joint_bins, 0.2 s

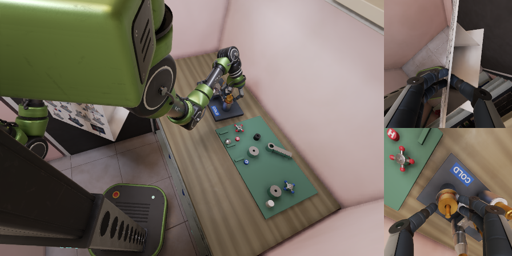R joints 29 27 80 -40 -99 -106, 528 -551 966, 0 1 -100, 39 92 1, 40, tips 0 -29 145, 12 27 146, -12 28 146. L joints -8 -4 142 -5 -103 160, 406 223 1072, -4 29 -96, 94 -32 -13, 0, tips 0 7 144, 12 -6 146, -12 -7 146. Torso joints 702. Base. Camera -175 -321 1671, 56 -4 -82, 5 -100 8

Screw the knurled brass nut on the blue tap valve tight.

133 117 145 155 163 65 80 128 128 128 128 128 128 128 128 128 128 128 128 128 128 128 0 128 128 128 128 128 128 128 128 128 128 128 128 128
